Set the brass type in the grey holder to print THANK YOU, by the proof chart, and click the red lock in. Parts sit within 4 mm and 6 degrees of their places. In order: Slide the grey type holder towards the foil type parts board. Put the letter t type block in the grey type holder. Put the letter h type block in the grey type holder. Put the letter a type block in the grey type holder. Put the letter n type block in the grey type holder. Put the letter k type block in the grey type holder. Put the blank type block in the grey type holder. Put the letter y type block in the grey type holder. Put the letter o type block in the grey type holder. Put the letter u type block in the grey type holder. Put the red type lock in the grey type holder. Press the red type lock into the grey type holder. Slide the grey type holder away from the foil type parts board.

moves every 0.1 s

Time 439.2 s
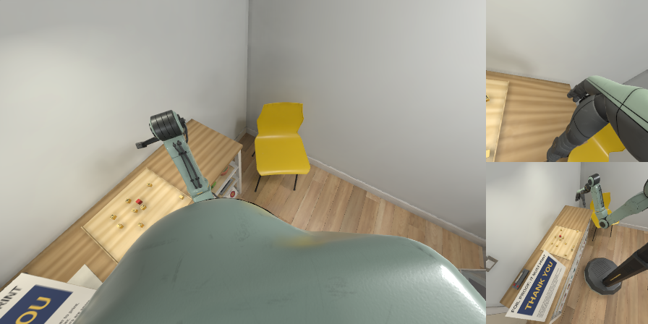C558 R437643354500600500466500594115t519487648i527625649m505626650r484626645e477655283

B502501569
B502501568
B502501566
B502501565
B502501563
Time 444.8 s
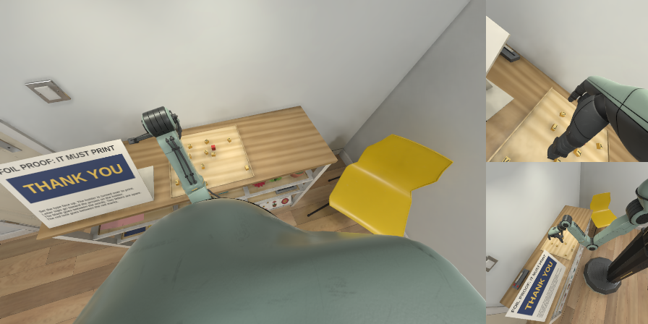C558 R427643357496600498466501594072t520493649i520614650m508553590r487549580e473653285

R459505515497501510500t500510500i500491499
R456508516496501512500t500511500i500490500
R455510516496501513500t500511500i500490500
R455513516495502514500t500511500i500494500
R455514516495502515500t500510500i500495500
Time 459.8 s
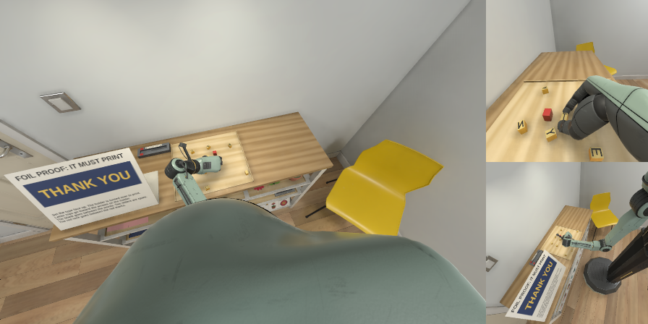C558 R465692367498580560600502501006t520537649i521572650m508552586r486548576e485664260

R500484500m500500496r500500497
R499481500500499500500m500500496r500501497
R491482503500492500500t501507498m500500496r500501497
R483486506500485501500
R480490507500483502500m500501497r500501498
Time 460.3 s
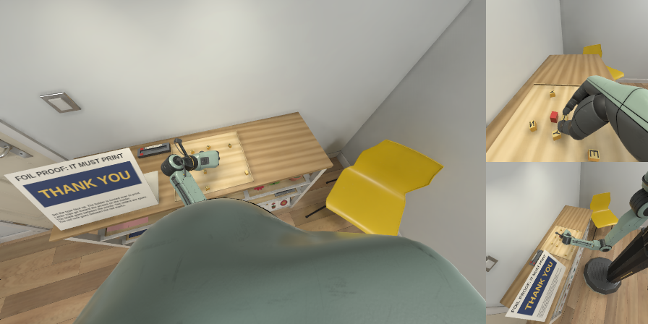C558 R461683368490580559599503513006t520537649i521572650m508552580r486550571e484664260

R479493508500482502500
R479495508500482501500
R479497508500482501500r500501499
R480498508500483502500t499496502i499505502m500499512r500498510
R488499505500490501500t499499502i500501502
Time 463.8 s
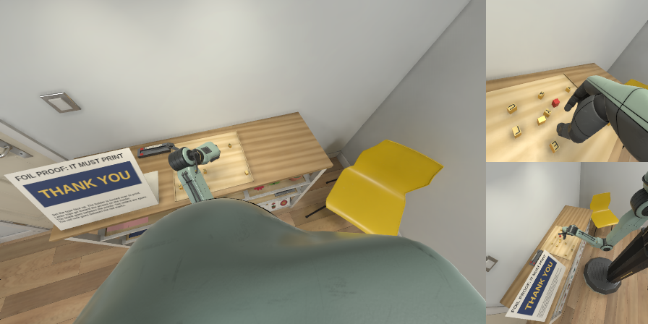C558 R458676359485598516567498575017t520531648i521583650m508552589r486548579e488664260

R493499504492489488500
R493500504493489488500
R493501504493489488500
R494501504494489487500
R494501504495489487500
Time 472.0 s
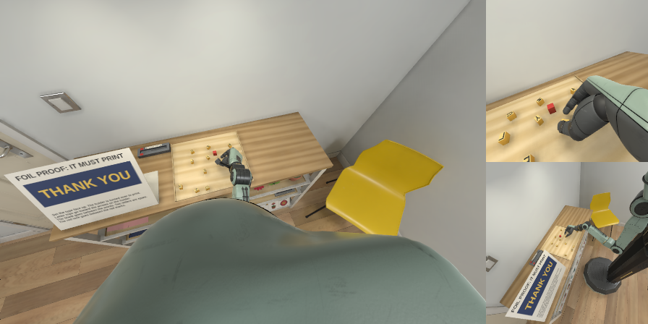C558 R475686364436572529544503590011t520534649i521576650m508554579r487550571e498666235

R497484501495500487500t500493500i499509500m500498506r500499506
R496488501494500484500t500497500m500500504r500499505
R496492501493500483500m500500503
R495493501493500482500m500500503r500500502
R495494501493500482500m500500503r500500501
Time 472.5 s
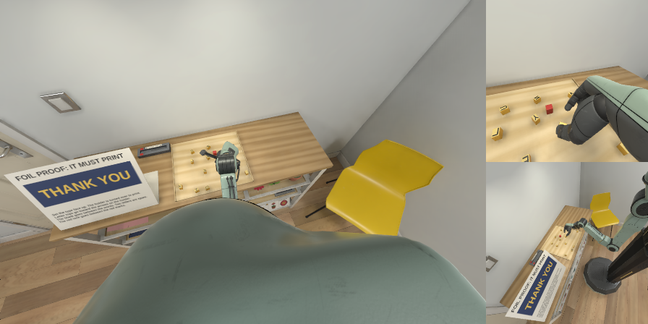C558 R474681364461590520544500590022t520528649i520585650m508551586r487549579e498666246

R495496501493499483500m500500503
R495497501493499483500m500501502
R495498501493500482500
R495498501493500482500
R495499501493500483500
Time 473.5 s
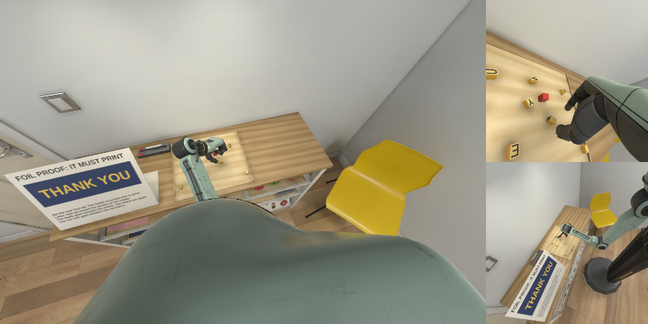C558 R472680364526596495542494591022t520528649i520585650m508552589r487548579e484661269

R494503501493500482500
R494504501493500482500
R495505500494500483500
R496506500494500484500
R496508500494500485500
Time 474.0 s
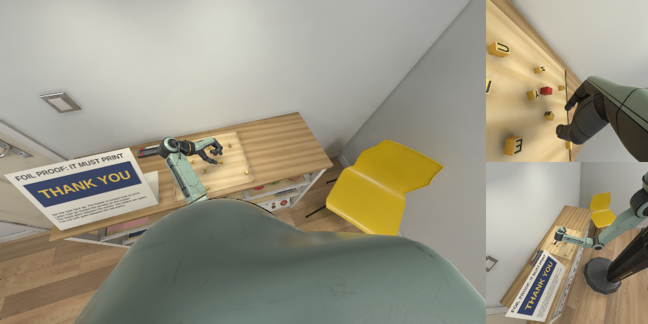C558 R470682364556581483540492591022t520528649i520585650m508552589r487548579e475657275

R497509500495500487500
R497512500497500491500
R499513500498500496500
R500508500499499499500
hold
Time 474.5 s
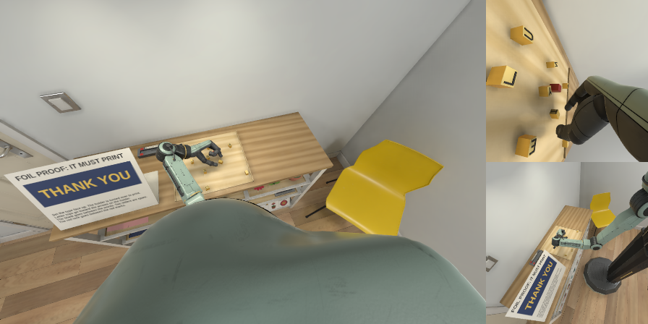C558 R470687364568570478538492592022t520528649i520585650m508552589r487548579e472656277

hold
hold
R503505503t500503500i500495500
R506509505t500505500i500494500
R505511504i501494500
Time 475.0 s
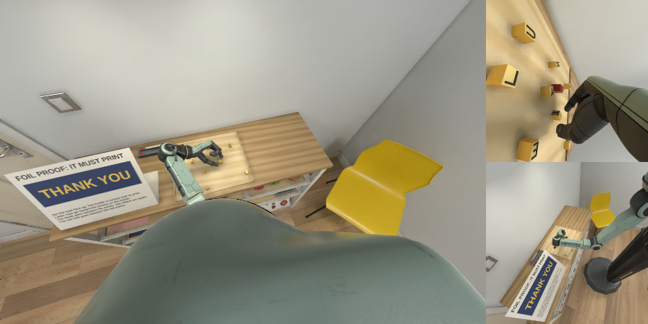C558 R471689365567571479538492592018t520530649i520581650m508552589r487548579e473656278

R502511503t500504500i501494500
R500508502t500504500i501494500
R500505500i500494500
Rt499504500i500494500
Rt500504500i501494500
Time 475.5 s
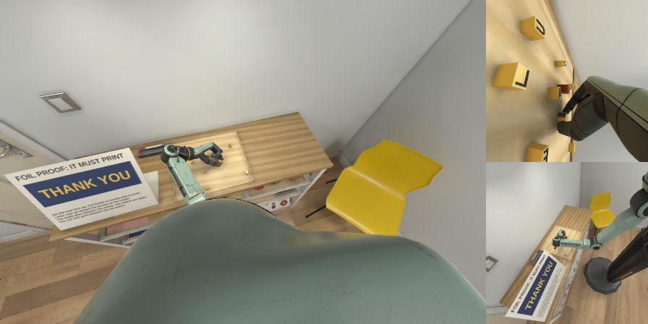C558 R472693365567571479538492592007t520536649i521572651m508552589r487548579e473656278

Rt500504500i501494500
Rt500504500i501493500
Rt500502500i500497499
R500496500t501506498i501493497m500500498r500500498
R500491500i501493497m500500496r500500496
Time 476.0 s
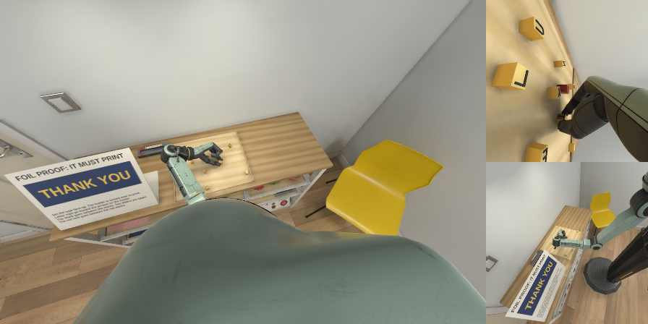C558 R471692365567571479538492592003t519537649i522565651m508552589r487548579e473656278

R500485500i501497498
R499482500500499500500i500498498m500500496r500500497
R496483499501495504500m500500496r500500497
R492486498503491509500t501509498m500500496r500500497
R490490496503489511500m500500496r500501497
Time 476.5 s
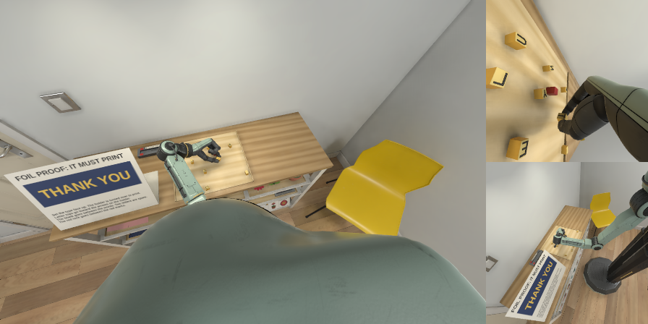C558 R469684365564576485531492595003t520538648i522567650m508553582r487549573e475657275

R490493496503488512500
R490496497503488512500t500505499i501493498m500501497r500501498
R489497497502488512500
R489497497501487513500r500501498
R490497497500487513500
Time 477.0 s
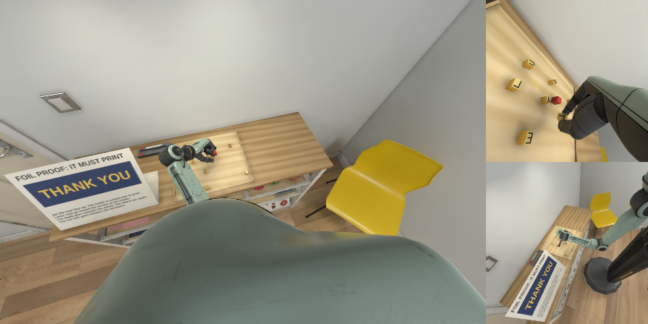C558 R462682364545589502510493599003t519538649i522567651m508554578r487550570e482662266

R490498498499487513500
R490498498499488513500
R490498498499488513500
R489499498498487513500
R490499499497487513500
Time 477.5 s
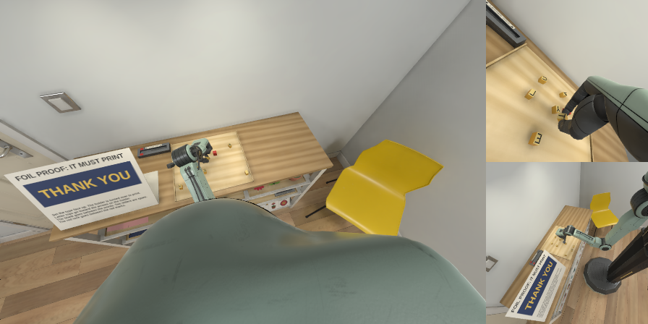C558 R455681363521597508486495599003t519538649i522567650m508554578r487551569e488664261

R490500500497488512500
R490500500496488512500
R490500499495488512500
R490500500495488512500
R489500500495488511500
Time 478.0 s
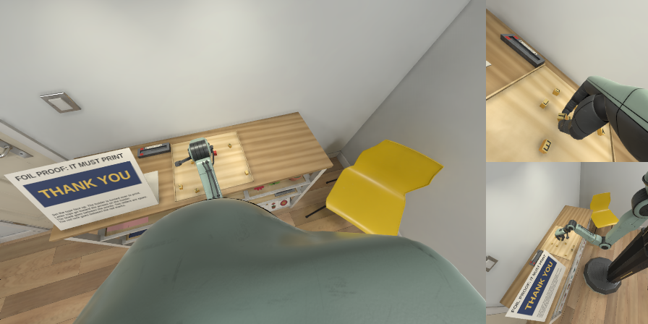C558 R448682363497600502464497593003t519538649i522567650m508554578r487551569e491664262

R489500500494488511500
R488500501493488511500
R488501501492488511500
R488501501492488511500
R488501501492487510500t502506498i501494498
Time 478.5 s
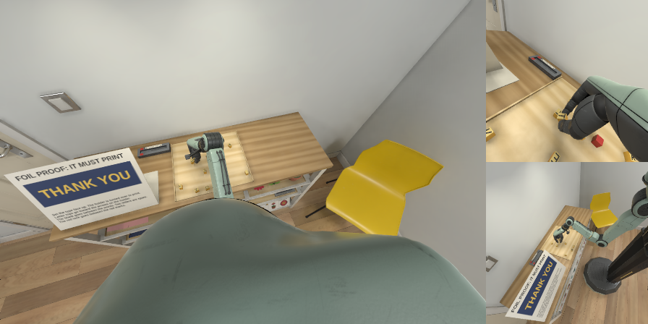C558 R441682362478596486444499583003t519538649i522567650m508554578r487551569e492662271

R487501502491487509500
R487502502490488509500
R486503501490488509500
R486503501490488508500
R486503501490488507500
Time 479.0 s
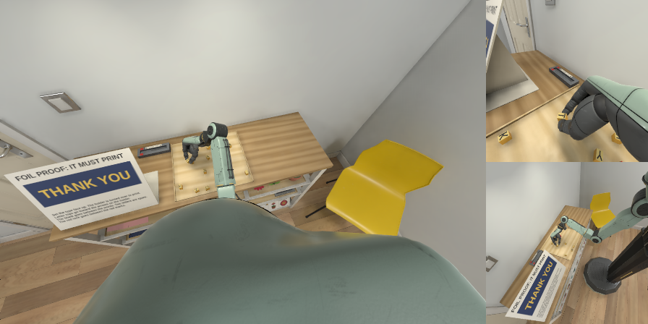C558 R433683362468587462425502566003t520538648i522567650m508554578r487551569e491656285

R486503501491488507500
R486503501491489506500
R487503501491491505500
R487503501492492504500
R486505500493492503500
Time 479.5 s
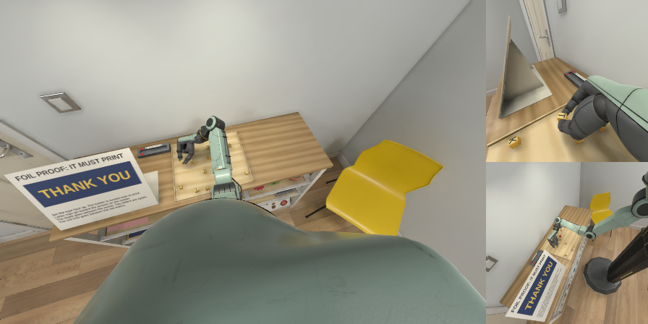C558 R425684362469575441413503549003t520538648i522567650m508554578r487551569e487647299

R485507500494493502500
R490512500497497501500
R496515500
R499514499500500500500
R500511500
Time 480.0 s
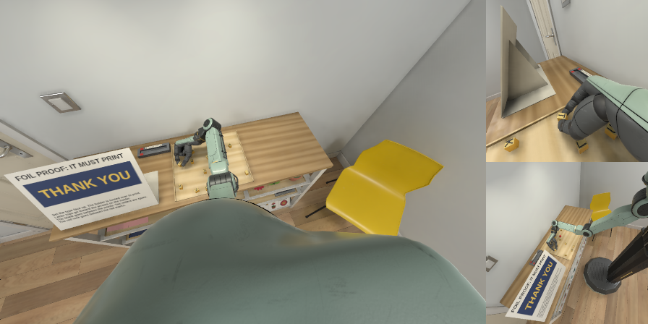C558 R421691361472570435410504543003t520538648i522567650m508554578r487551569e484642306

R500509501
R500507501
hold
hold
hold
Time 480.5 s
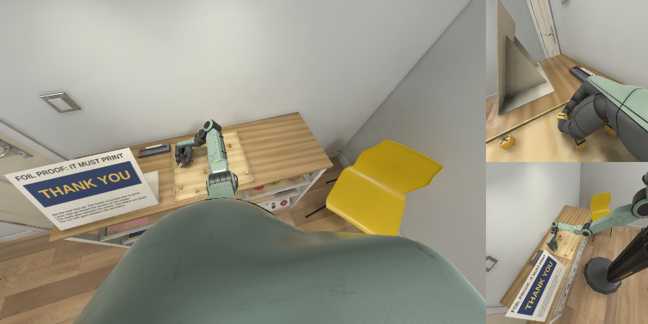C558 R421693361472571435410504543003t520538648i522567650m508554578r487551569e484641306

Rt500503499i500497499
R500499500t500501500i500499500
R500498500t500499500i500501500
R500497500
R500494500t500499500i500501500
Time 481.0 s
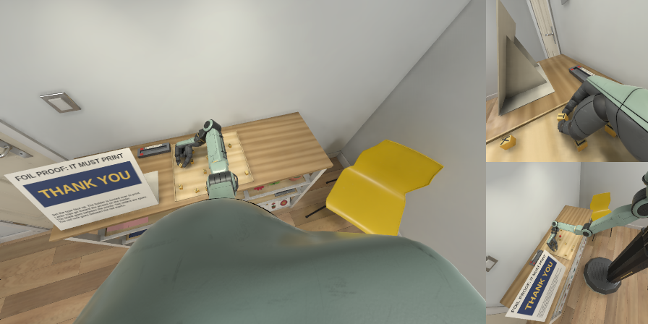C558 R421693361472571435410504543005t519537648i522569651m508554578r487551569e484641306

R500490500t501499500i500501500
R500485500t500495500i499505500m500500501r500500501
R500482499500501500500t500492500i498511499m500499506r500499505
R501484499500506500500t500489500i498514499m500500505r500499506
R502488498501511500500t500489501i499514500m500501505r500499506
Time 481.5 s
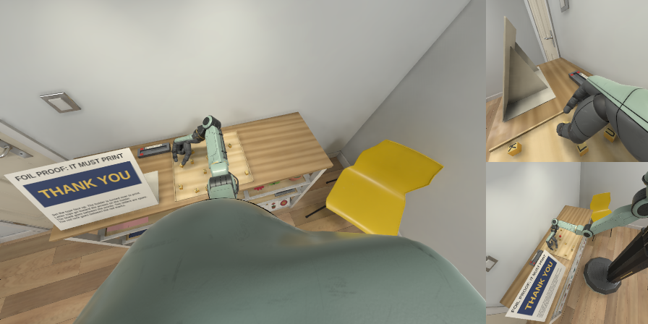C558 R421685361469571437412504547018t520529648i520579650m508553583r487550574e485644303

R502491497501513500500t500493500m500501504r500499505
R502493497501515500500t500497500r500499504
R502496497501517500500t500501500m500500502
R502497497501518499500m500500502
R501497497501517499500t500502500
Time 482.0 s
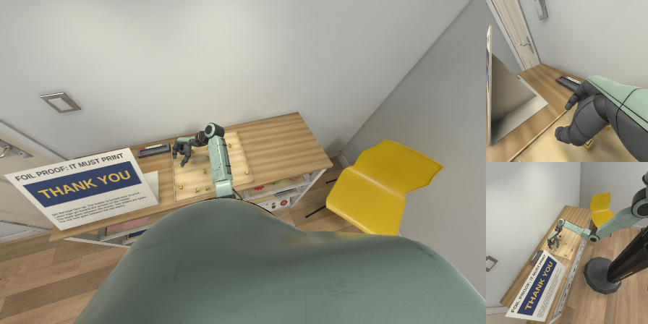C558 R421681361453573451430503571029t519523649i520588650m508554587r487548579e489655287

R501497496501517499500m499499502
R501498496501518499500
R501499496501518499500m500499501
R500499496500517499500
R500499496500517499500
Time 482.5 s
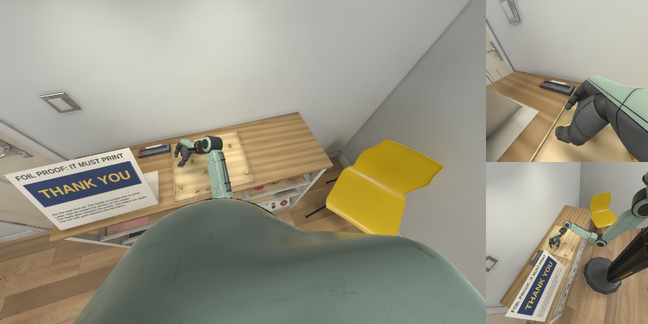C558 R421680360441575470458503591027t520524649i520588650m508553589r487548579e491662270

R500500496501518499500
R500500496501518499500
R500500496501517498500
R500501496501517498500
R499501496500516499500
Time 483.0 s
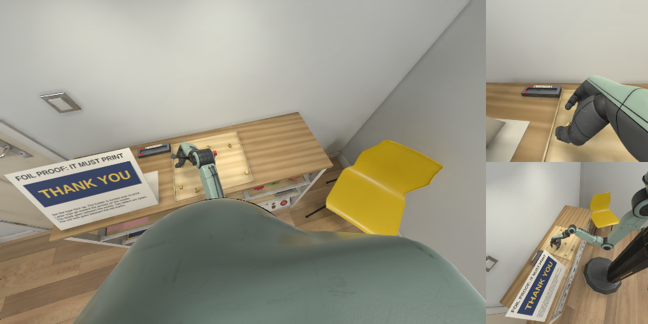C558 R421680359437577493491502600027t520524649i520588650m508553589r487548579e493665256

R499501496500515499500
R499501497500515499500
R499501497500514499500
R499502497500514498500
R499503497500514498500
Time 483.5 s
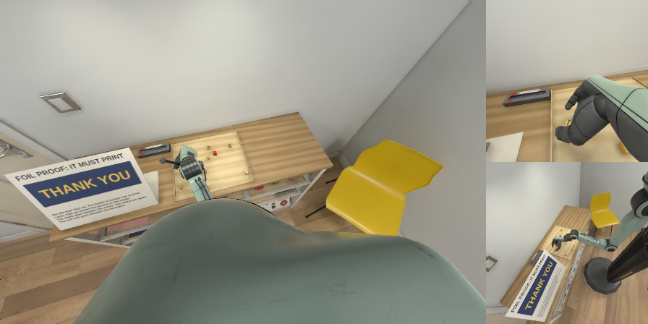C558 R421681357439578511520502598027t520524649i520588650m508553589r487548579e493666250

R499504497500513499500
R499504497500513499500
R499505497500513499500
R498506498500511499500
R498510498499507499500
